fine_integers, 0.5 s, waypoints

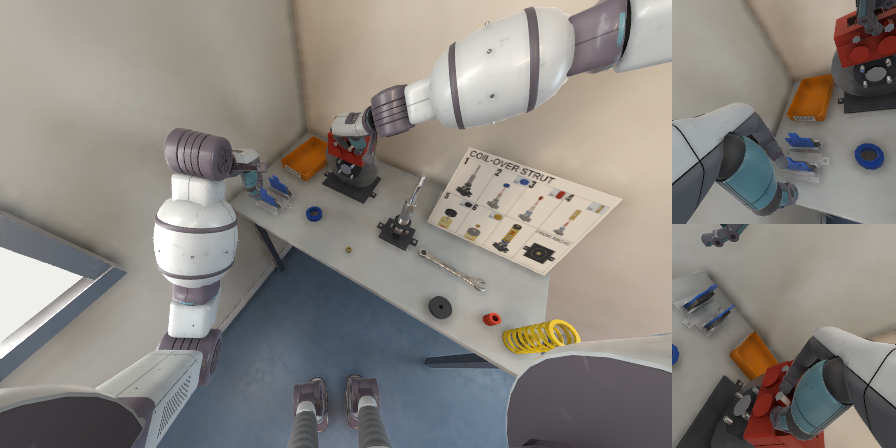R 737 -92 252, 39 -19 -90, 61 79 10, 9, tips 22 36 153, 24 77 155, 9 54 93. L 611 194 221, 0 0 -100, -100 0 0, 12, tips 21 -35 154, 23 -80 155, 8 -55 93. Base. Camera 158 -5 717, 54 -4 -84, -7 -100 0
73706,-9207,25224,8984,25401,-619,938,2166,3613,15297,2378,7743,15482,851,5440,9338,61100,19392,22129,-22215,22213,9,1222,2145,-3483,15358,2313,-8039,15487,828,-5450,9299,0,0,0

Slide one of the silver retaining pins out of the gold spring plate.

73621,-9170,25188,8978,25391,-606,244,2127,4281,15295,2405,7558,15479,852,5424,9329,60955,19331,22154,-22224,22221,16,1218,2162,-3494,15359,2291,-8091,15494,813,-5465,9268,-35,-36,5
